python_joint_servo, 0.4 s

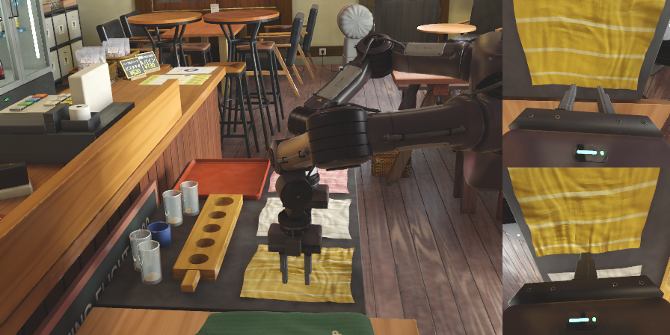R joints 93 13 -116 82 -65 6 60, 501 -45 54, 0 0 -100, 99 17 0, 0. L joints 93 38 -116 99 -66 -1 70, 463 175 53, 0 0 -100, -99 -16 0, 38. Torso joints 749. Base. Camera 138 1267 744, 33 -87 -35, -94 -34 -5
right.servo_j([1.623, 0.223, -2.028, 1.428, -1.131, 0.107, 1.051])
right.gripper.move(0.000)
left.servo_j([1.627, 0.662, -2.021, 1.735, -1.150, -0.021, 1.223])
left.gripper.move(0.038)
torso.move(0.749)
base.move(0.000, 0.000, 0.000)

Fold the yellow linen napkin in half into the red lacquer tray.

right.servo_j([1.578, 0.196, -2.050, 1.364, -1.099, 0.097, 1.014])
right.gripper.move(0.038)
left.servo_j([1.578, 0.646, -2.034, 1.701, -1.112, -0.059, 1.224])
